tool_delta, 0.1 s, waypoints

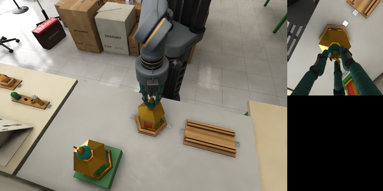R 20 506 327, 1 100 0, 88 -1 -48, 34. Base. Camera 718, -2 83 56, 100 2 0

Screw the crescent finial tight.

R500501500500500425500 B500500500
